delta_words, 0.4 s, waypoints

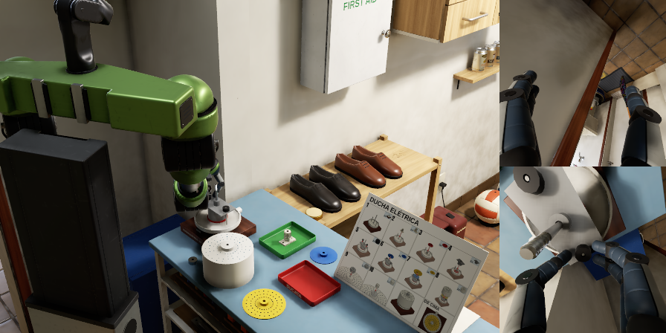R -173 1128 1801, -2 100 0, -97 -2 -25, 30, tips 0 -25 145, 12 22 146, -12 22 147. L -855 1017 1924, -21 88 43, -37 33 -87, 126, tips 0 75 145, 12 -74 147, -12 -74 147. Base. Camera 2129, -1 49 87, 100 2 0

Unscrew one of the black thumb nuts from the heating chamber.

R right 1 up 1 cw 35 tipright 1 close 10t500506500i500494500m500494500 L right 0 B500500500
